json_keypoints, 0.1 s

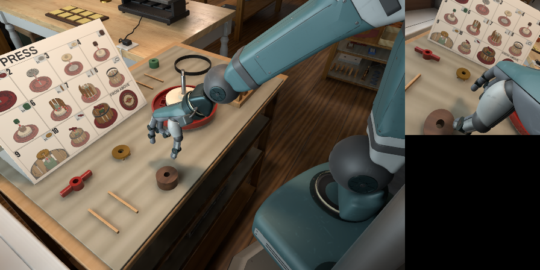R 382 284 99, -7 29 -95, 96 28 2, 40, tips 15 9 124, 15 84 125, 6 44 74. Base. Camera -62 453 572, 61 -40 -68, -54 -84 0
{"arm": {"points": [390.2, 249.3, 213.7, 353.2, 276.0, 98.7, 410.5, 292.7, 99.6], "thumb": [14.6, 9.2, 124.4], "index": [15.0, 84.1, 125.2], "middle": [6.3, 43.6, 74.1]}, "base": [0.0, 0.0, 0.000]}

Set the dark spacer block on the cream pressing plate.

{"arm": {"points": [359.2, 268.8, 194.6, 319.5, 286.5, 78.9, 374.5, 309.6, 78.9], "thumb": [14.6, 9.3, 124.4], "index": [15.0, 84.7, 125.2], "middle": [6.3, 43.6, 74.3]}}
